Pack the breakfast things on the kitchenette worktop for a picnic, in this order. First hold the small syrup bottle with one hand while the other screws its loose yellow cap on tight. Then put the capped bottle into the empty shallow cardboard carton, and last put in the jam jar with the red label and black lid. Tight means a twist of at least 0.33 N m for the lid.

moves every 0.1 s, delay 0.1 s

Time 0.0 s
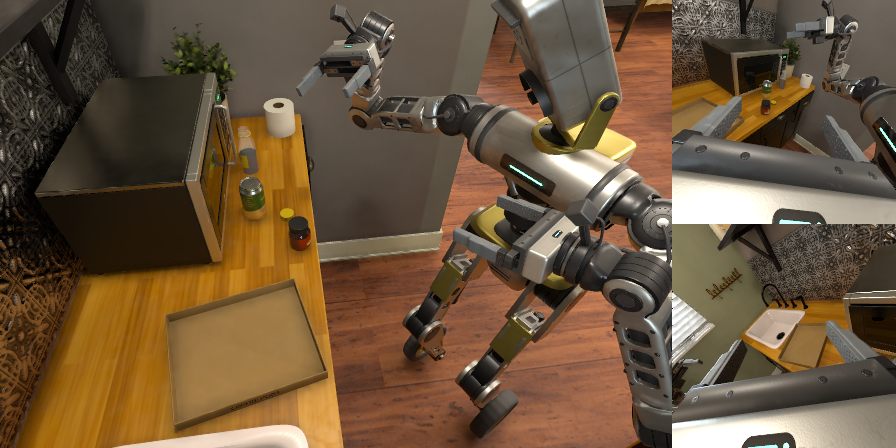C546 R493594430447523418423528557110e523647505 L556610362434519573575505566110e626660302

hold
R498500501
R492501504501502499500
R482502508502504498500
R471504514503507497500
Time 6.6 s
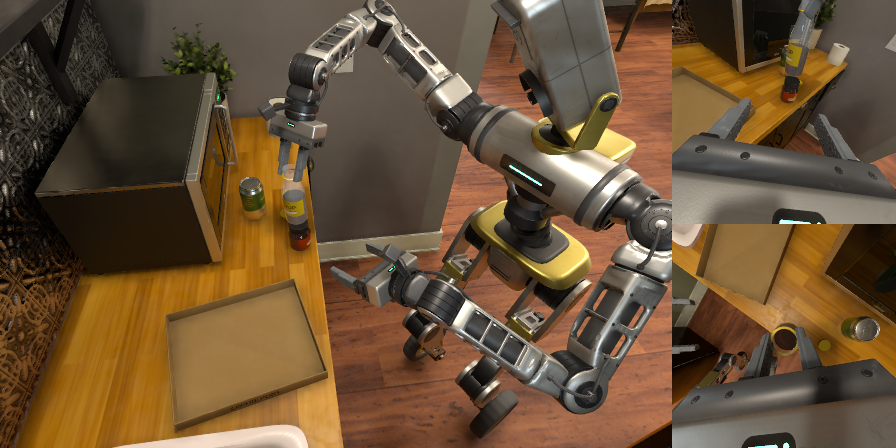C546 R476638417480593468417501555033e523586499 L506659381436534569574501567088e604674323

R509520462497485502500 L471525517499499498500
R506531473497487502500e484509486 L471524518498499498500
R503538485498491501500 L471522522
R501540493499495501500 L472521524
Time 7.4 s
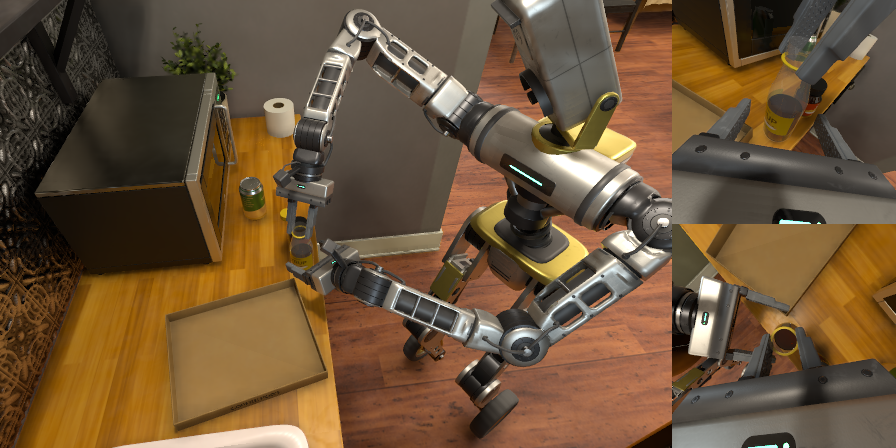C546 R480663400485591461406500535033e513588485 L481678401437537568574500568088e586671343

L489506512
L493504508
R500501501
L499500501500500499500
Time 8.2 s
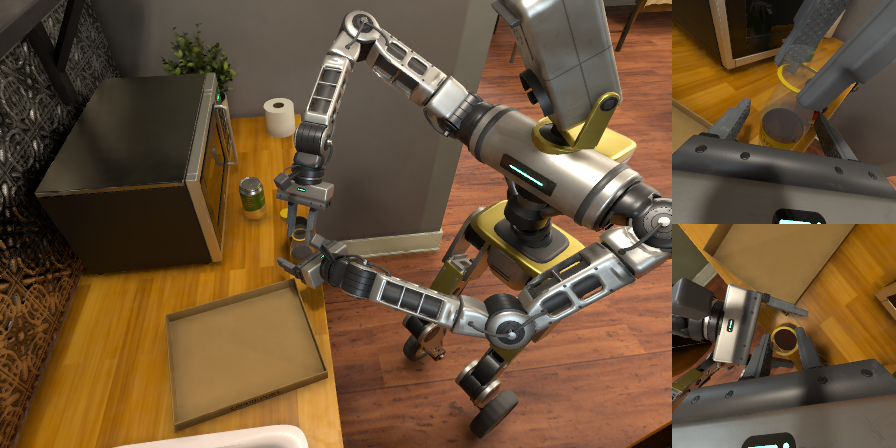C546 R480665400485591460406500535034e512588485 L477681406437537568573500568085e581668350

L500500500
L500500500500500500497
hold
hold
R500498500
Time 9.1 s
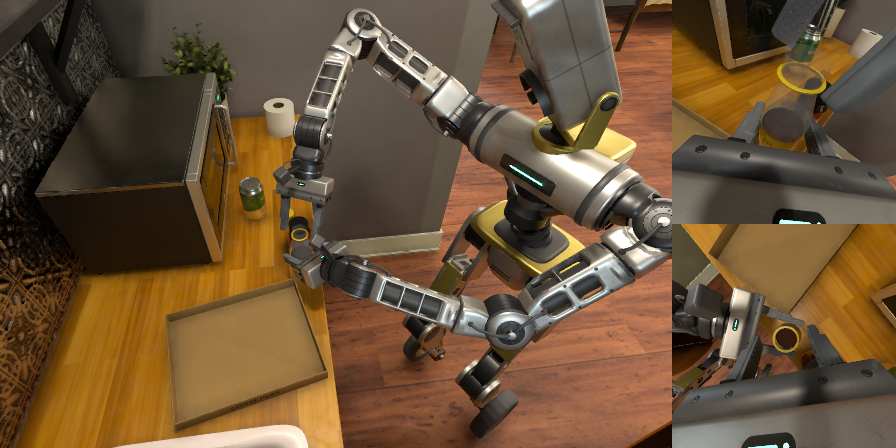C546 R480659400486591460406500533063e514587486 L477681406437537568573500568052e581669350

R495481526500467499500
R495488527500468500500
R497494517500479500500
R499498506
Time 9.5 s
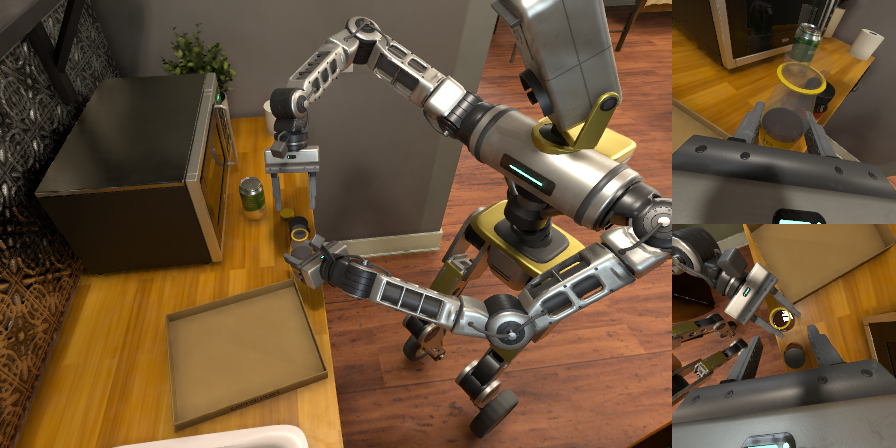C546 R478650410505590458401500489063e514595494 L477681406437537568573500568052e581669350

hold
hold
hold
R498500503500500501500
R496500508501499502500
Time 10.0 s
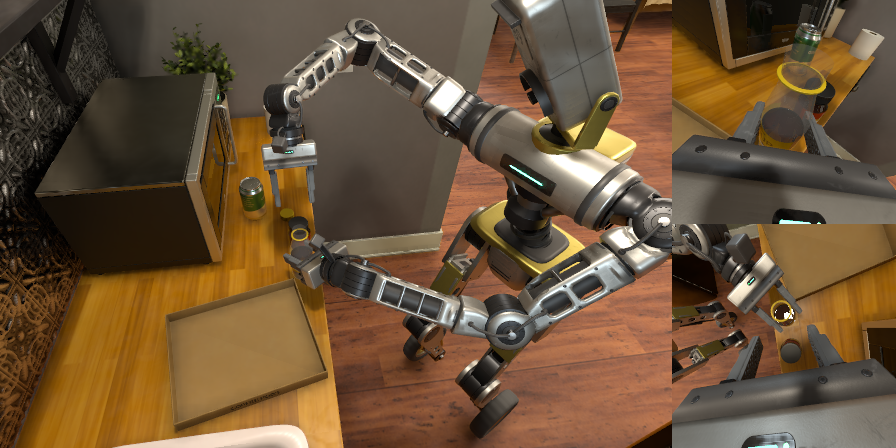C546 R478650412508591458402500483063e514595494 L477681406437537568573500568052e581669350

R493500514502498504500
R490499520502498505500
R489500525502497505500e508503512
R488500529503496506500e510502514
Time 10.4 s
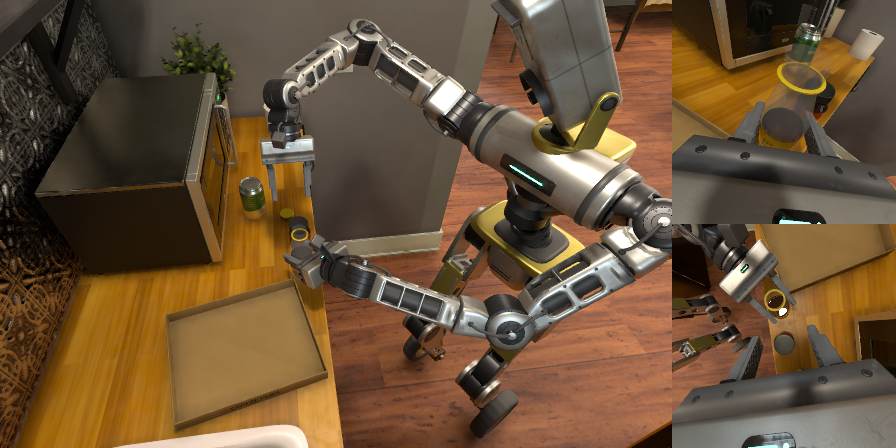C546 R475650418504592460402496480063e516597498 L477681406437537568573500568052e581669350

R488501533504496507500e510505515
R489503537505495507500e511507516
R490505539505494506500e511509516
R491508539505492506500e511514517
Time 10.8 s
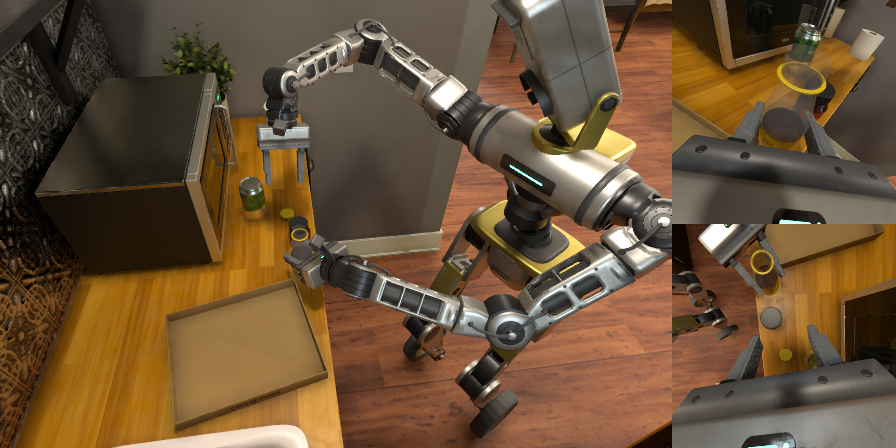C546 R470650432497594465405487473063e521599504 L477681406437537568573500568052e581669350

R494511538506491505500e511515516
R496513536506490504500e509518514
R497516532506488504500e507522512
R499519528505487503500e505523509
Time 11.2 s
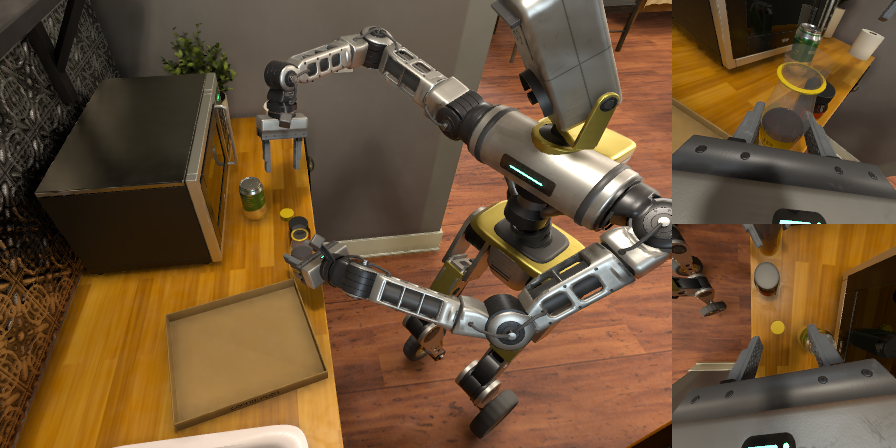C546 R467655449494596472410482459063e525606511 L477681406437537568573500568052e581669350

R501520523505486502500e503523506
R502520517505484501500e500524503
R502521510506482501500e499523501
R503521505506481501500e495523498
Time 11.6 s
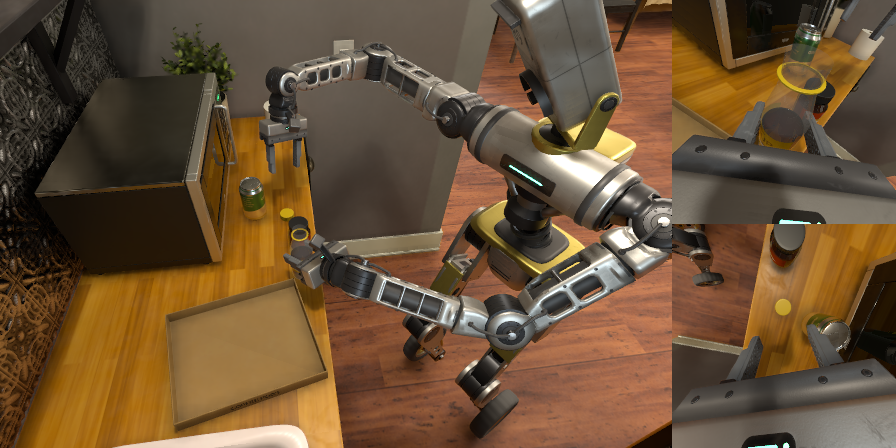C546 R467663459496597478422483439063e527617514 L477681406437537568573500568052e581669350

R502519500505481501500e494523495
R501516495504480501500e492521492
R500513492505480501500e490516490
R499510490505481501500e489514488
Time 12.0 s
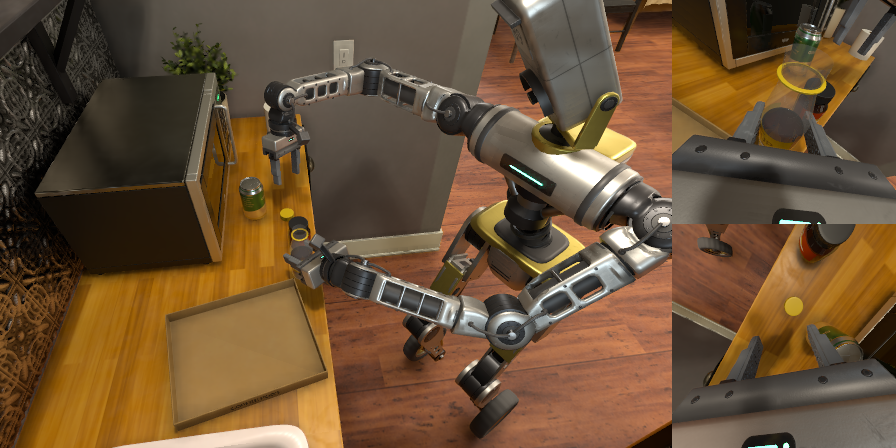C546 R468672460500599485444487418063e524627512 L477681406437537568573500568052e581669350

R499507489505482501500e490513488
R499506489505483501500e490509488
R498504489505485502500e490507488
R497501490504487502500e491505489
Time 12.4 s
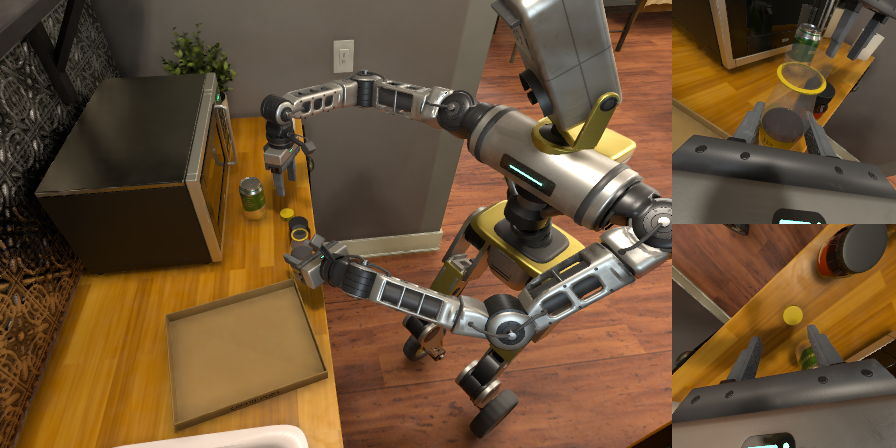C546 R467675455502600493470494405063e519632507 L477681406437537568573500568052e581669350

R498500491503488501500e493503491
R498500493503491501500e494502492
R498500495503494501500
R499499497501496501500
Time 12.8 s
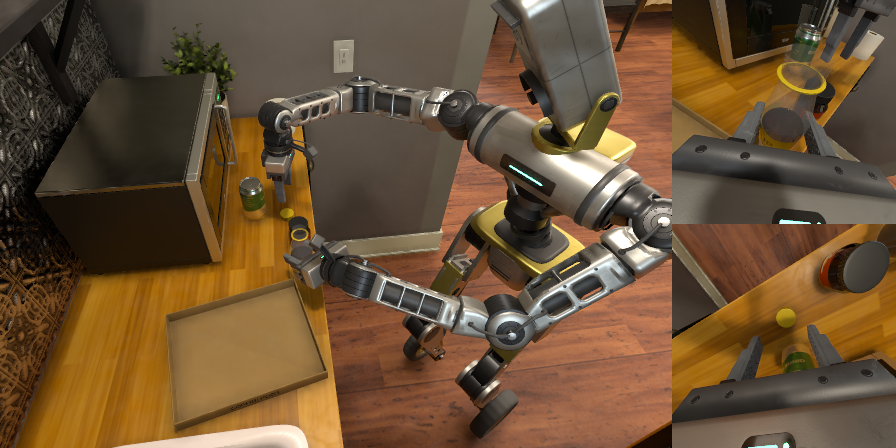C546 R466676451501600499488499401063e516634502 L477681406437537568573500568052e581669350

hold
R500500500
hold
hold
R500509500
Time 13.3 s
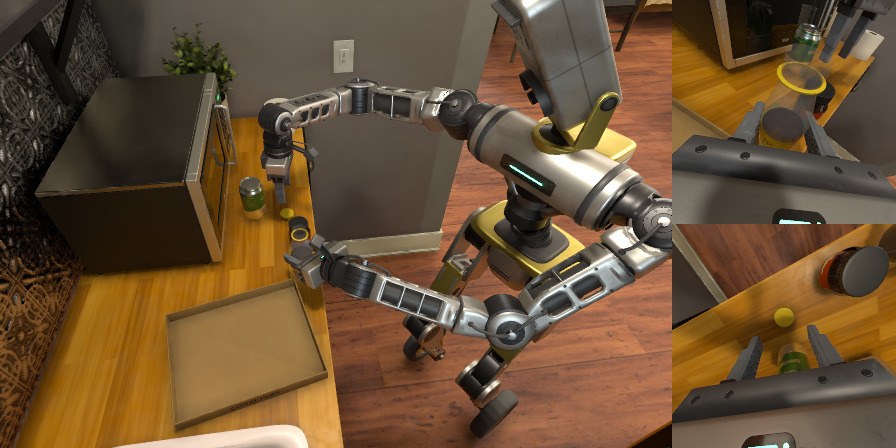C546 R466676450500600500491500400063e515634502 L477681406437537568573500568052e581669350

R501519500
R501530501
R501536501
R501533500
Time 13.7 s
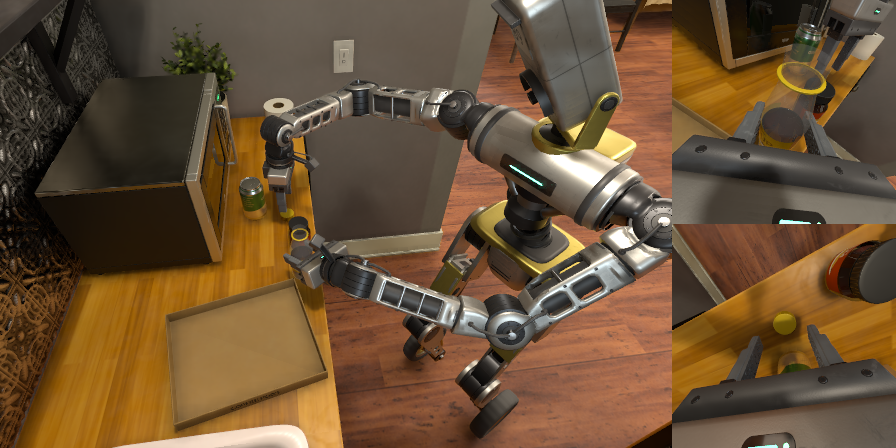C546 R466686450500600500491500400063e516636502 L477681406437537568573500568052e581669350

R500526500
R500518500
R500511500
R500505500
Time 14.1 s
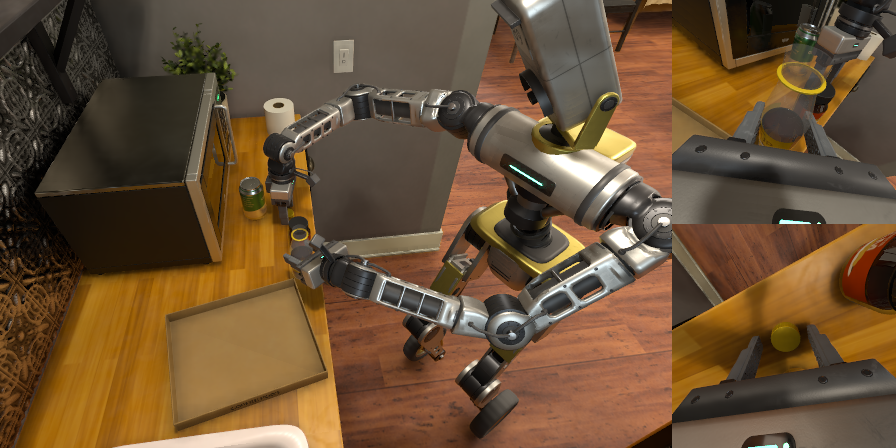C546 R467696450500600500491500400063e517639502 L477681406437537568573500568052e581669350

R500502500
hold
hold
R500500500500500500471
hold
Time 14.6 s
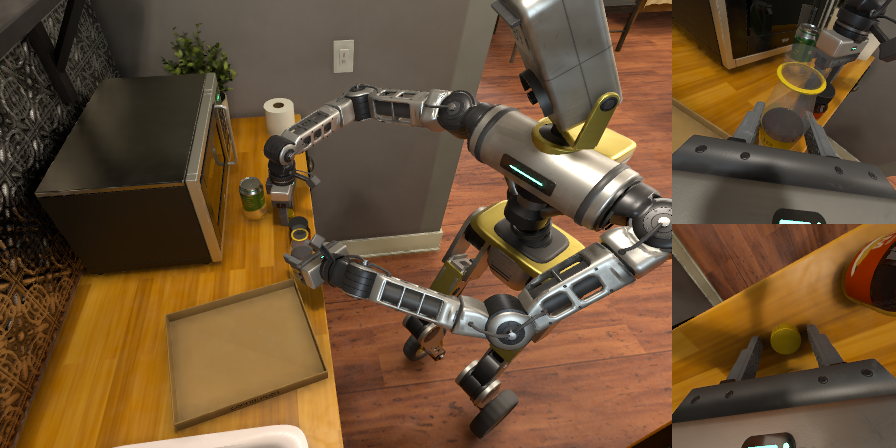C546 R467697450500600500491500400063e517639502 L477681406437537568573500568052e581669350

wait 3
R500500500500500500495
hold
hold
R501489498500496500500
R501475495499492501500
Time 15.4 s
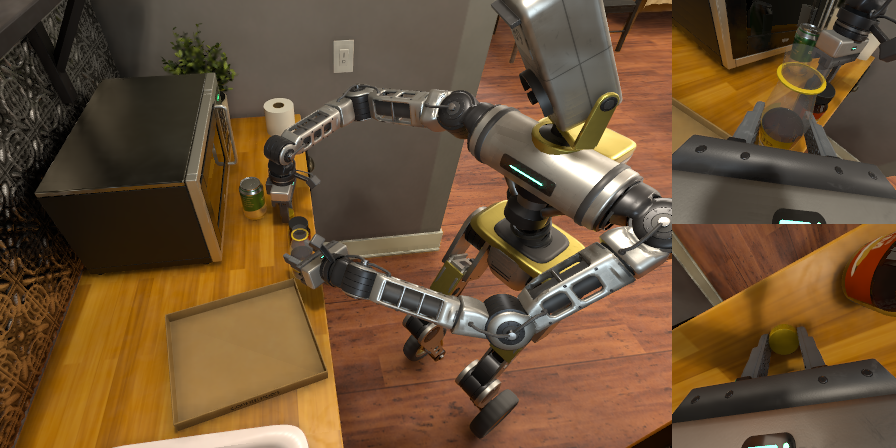C546 R467697450500600500491500400037e517639502 L477681406437537568573500568052e581669350

R502462492499488501500
R503453490499484501500
R503448490498482502500
R503448489498482502500
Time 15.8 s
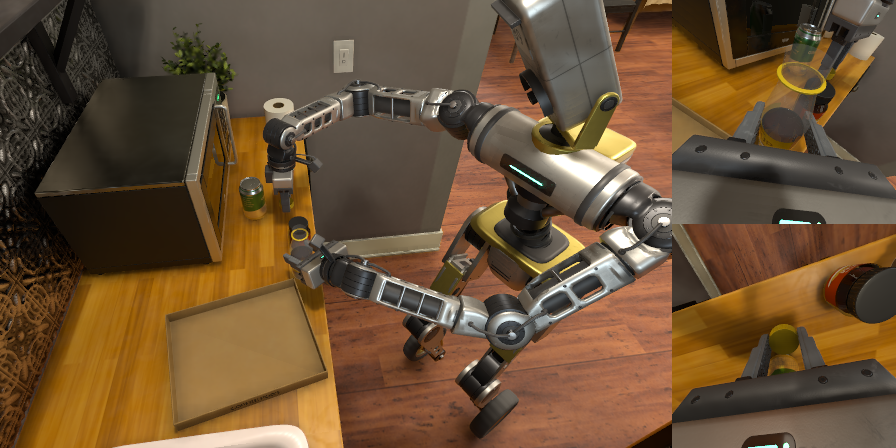C546 R467681447498600498509498400037e516636502 L477681406437537568573500568052e581669350

R504450486499483502500
R505452480499483501500e486489483
R508458473498483502500e485484481
R510465465498483502500e485482479
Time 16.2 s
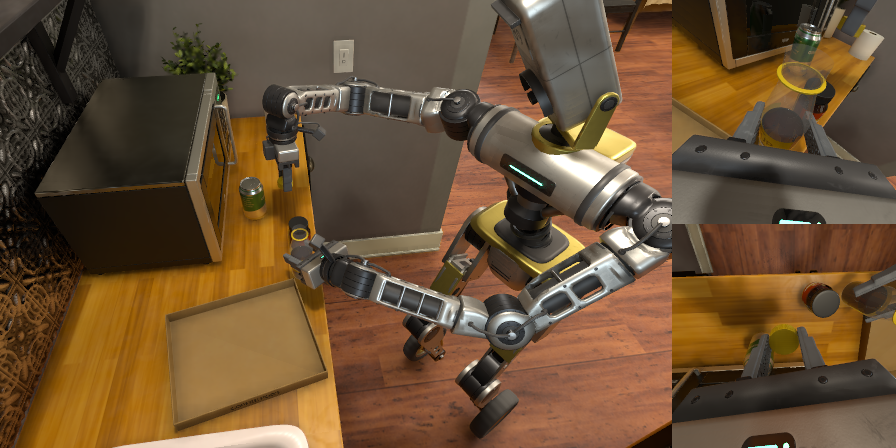C546 R469659441496600495536497407037e511632497 L477681406437537568573500568052e581669350

R513476458499482502500e485482476
R514485453499482503500e486482475
R515494450498483503500e488484475
R515501451498483503500e490486475 Le500499500
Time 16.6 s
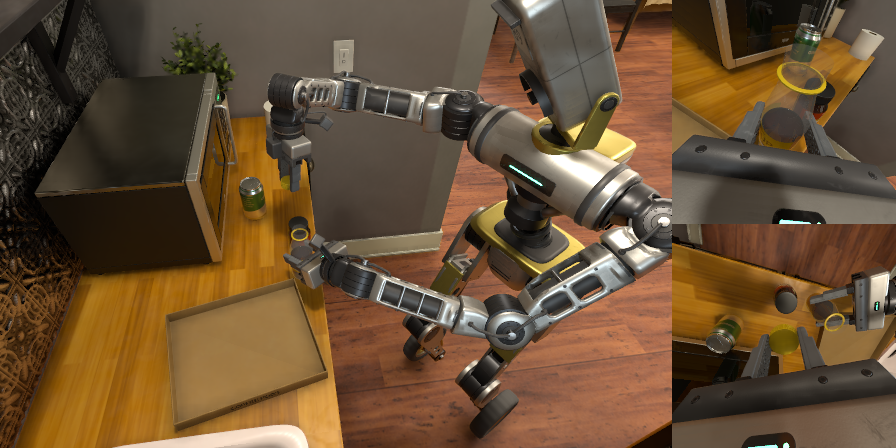C546 R475647423494600492560497420037e505624487 L477681406437537568573500568052e581669350

R513510458498483503500e492494477
R510517467499483503500e495503483
R506519480499487503500
R502516491499491502500
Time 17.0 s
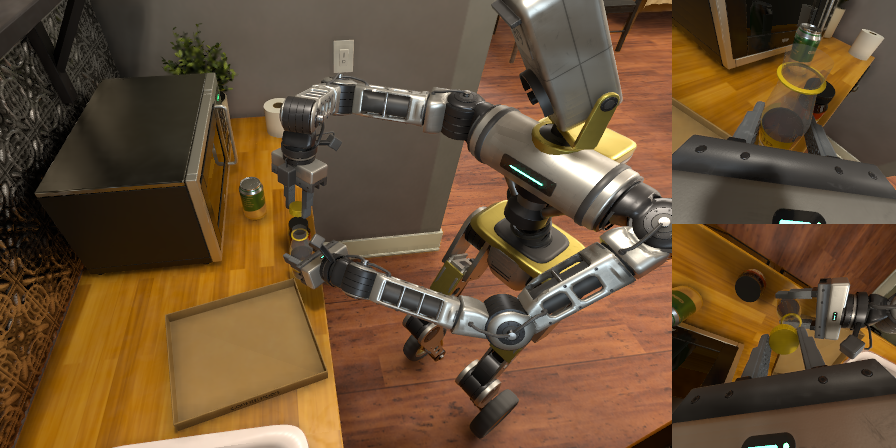C546 R480651404492599489579499438037e501621477 L477681406437537568573500568052e581668350

R501509498499495501500
hold
hold
hold
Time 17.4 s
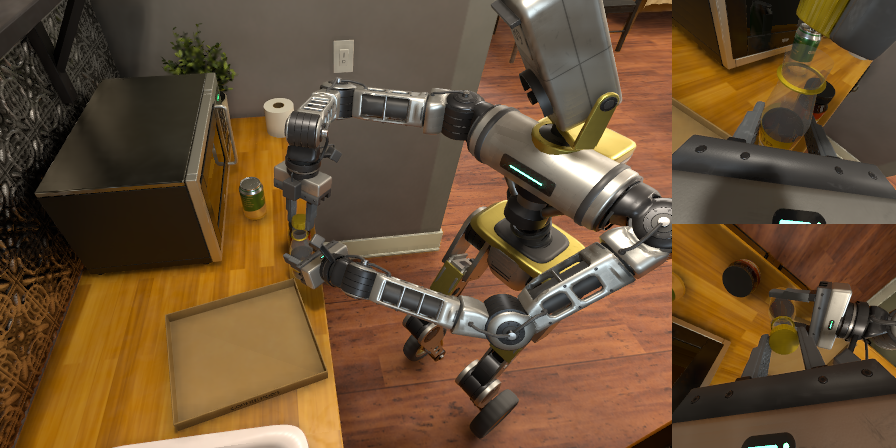C546 R481655402491599487584500445037e501623476 L477681406437537568573500568052e581669350

R499506500
R498511500
R498509500
R498504498
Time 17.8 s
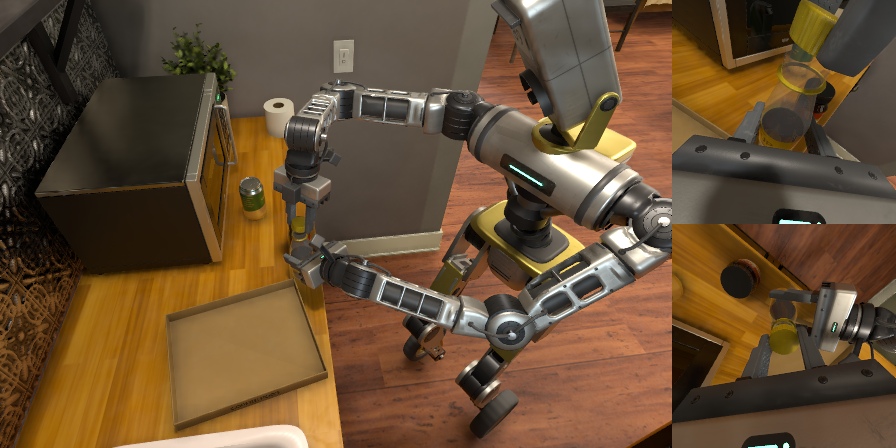C546 R481658402491599487584500445037e501624477 L477681406437537568573500568052e581669350

hold
R499501498
R499502498501500499500
R500503499503500498500
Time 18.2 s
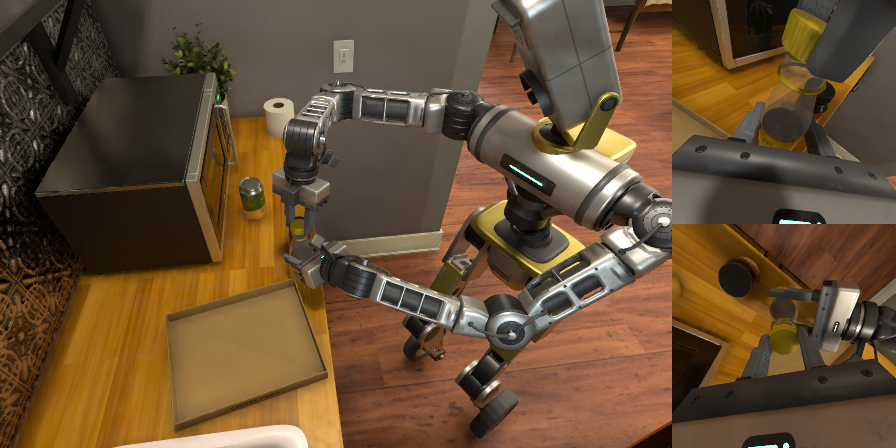C546 R480659401492599487584500445037e501624476 L477681406437537568573499568052e581669350

R500503500505500497500
R500504500506500496500
R501505500507500496500
R501505501506500496500
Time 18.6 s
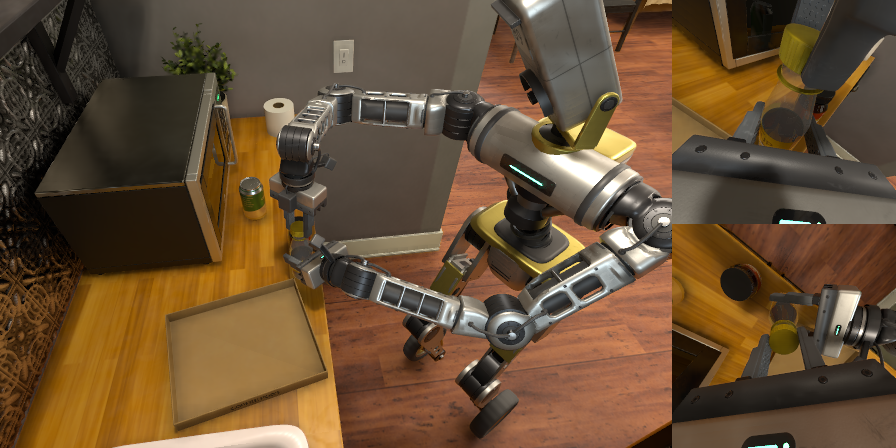C546 R480661401497600495584500445037e500624472 L477681406437537568573499568052e581669350

R500503501504500498500
L500500500500500500500
hold
hold
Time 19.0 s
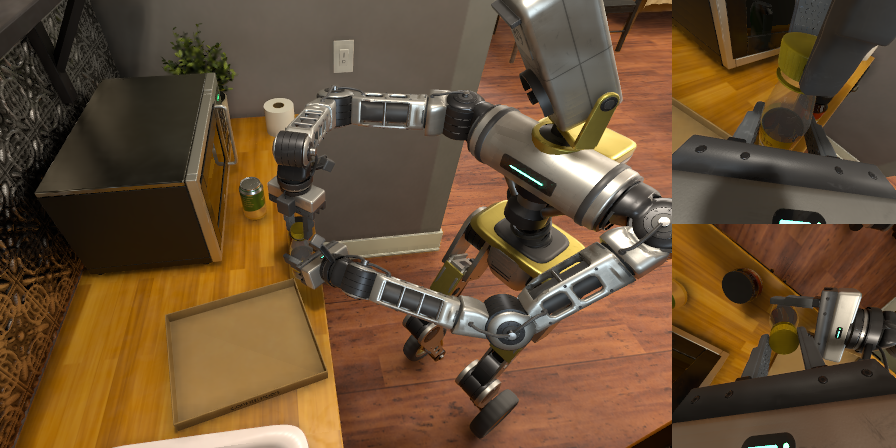C546 R480661401499600499584500445037e499624469 L477681406437537568573499568052e581669350

R500502501501515499500
R500501501501532499500
R500501500501544499500
R500501501501550499500
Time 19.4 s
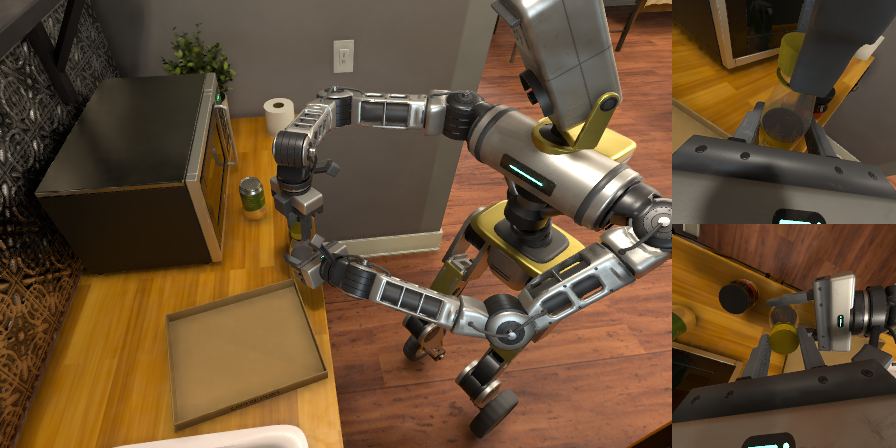C546 R480661401499600500562500422037e499624469 L477681406437538568573499568052e581668350

R500501501500552499500
R500501501500553499500
R500501500500553499500
R500501500500553499500
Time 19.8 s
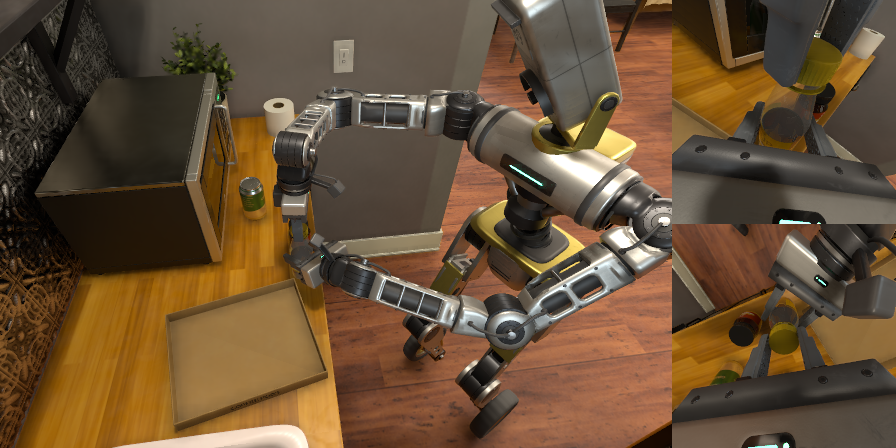C546 R480662402499600500488500401037e499625469 L477681406437538568573499568052e580668350

R500501500500553499500
R500501501499553499500
R500501501499553500500
R500501500499553500500
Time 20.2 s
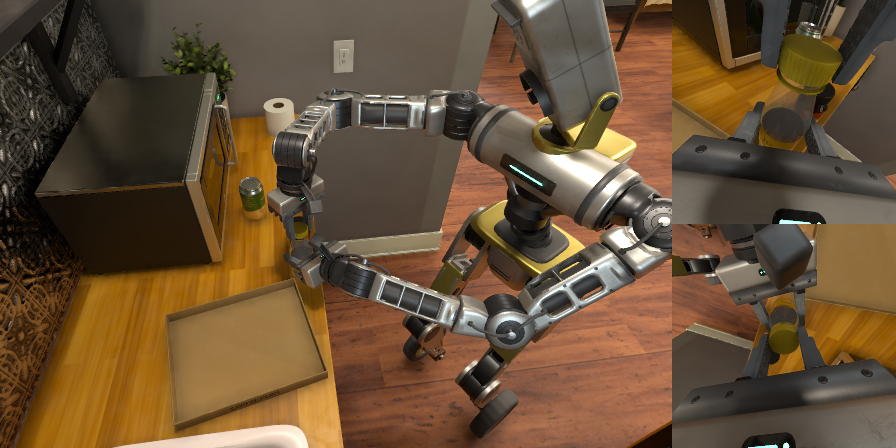C546 R480662402499600500420500440037e499625468 L477681406437538568574500568052e580668350

R500501500499553500500e500498501
R500501500499553500500
R500501500499554500500
R500501500499553500500
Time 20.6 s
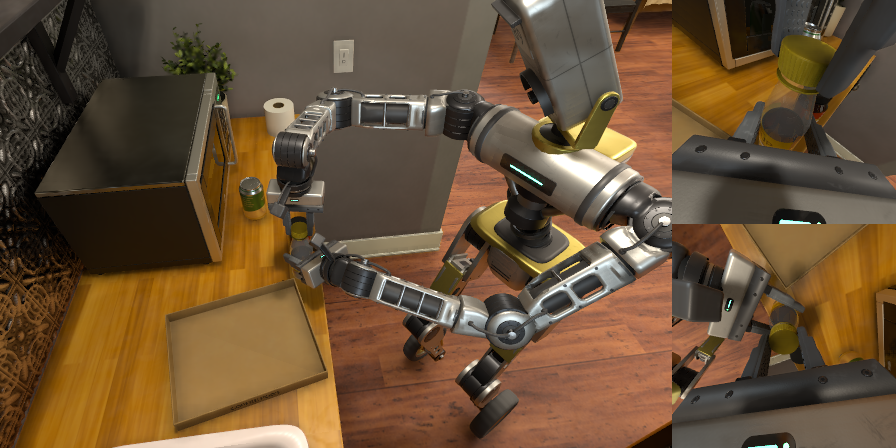C546 R480662402500600501401500517037e499625469 L477681406437538568574501568052e581668350

R500501500499553500500
R500501500499553501500e500494503
R500501499500553501500
R500501499500553501500
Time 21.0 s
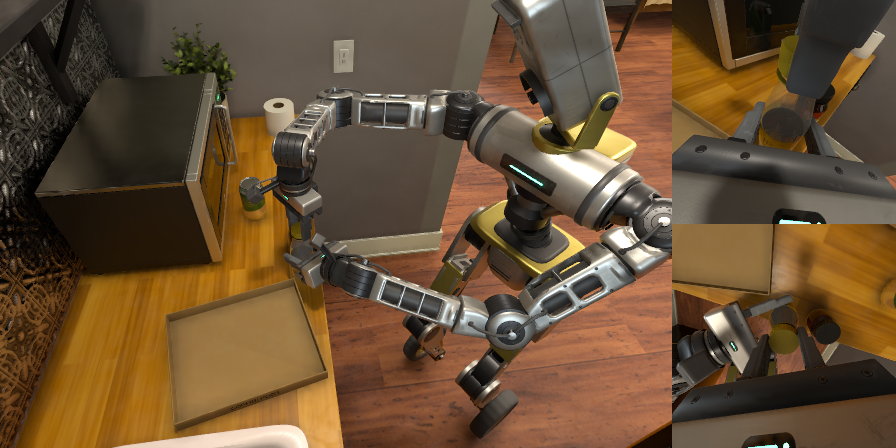C546 R480662402500600500444500583037e499625469 L477681406437538568574501568052e581668350

R500501500500553501500e500498501
R500501500500553501500
R500501500500553501500
R500501500500551501500
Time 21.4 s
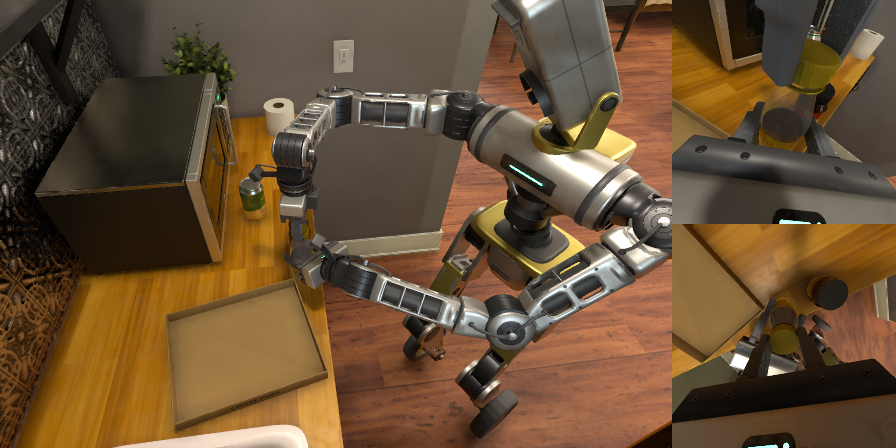C546 R480662401501600500521500598037e499624469 L477681406437537568573501568052e581669350

R500501500500541501500
R500501500500529500500
R499501500500516500500 L499500500500499499496
L499500499500498500508
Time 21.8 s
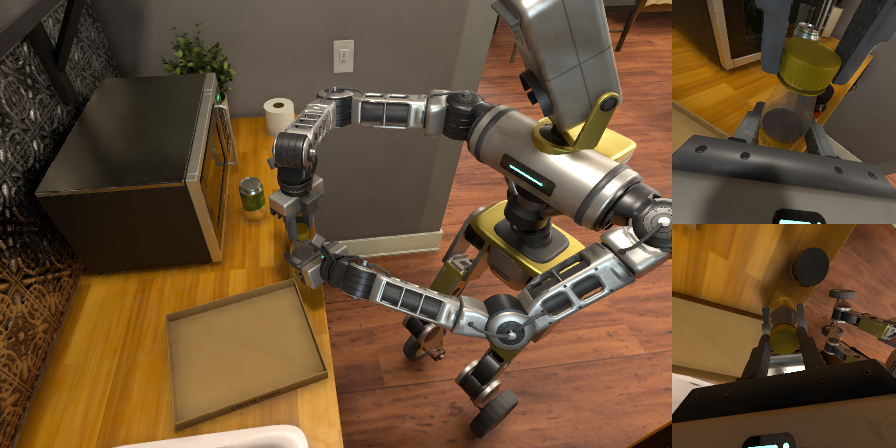C546 R481662401501600500567500575037e499624469 L477681406438537569575500566052e581668350

hold
hold
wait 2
R499501500501503501540
R499501500501503501540
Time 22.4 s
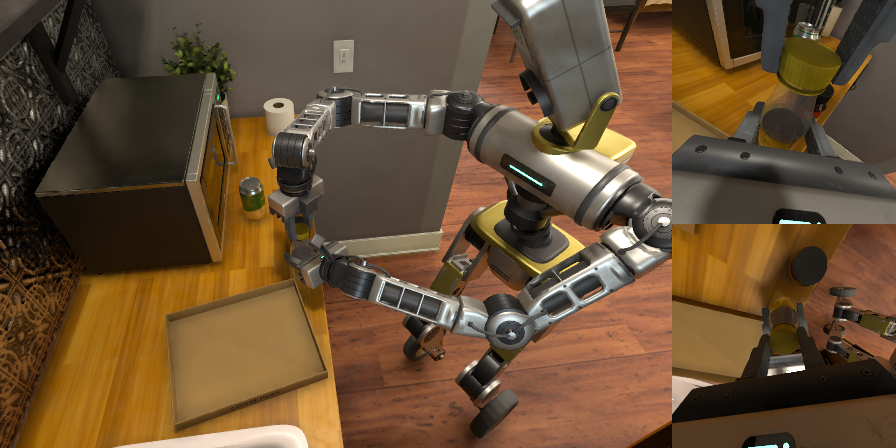C546 R481662401501600499568500573037e499624469 L477681406438537569575500567052e581668350

R500500500500502501540
R500499500500501500514
R500500500
R500500499500500500500
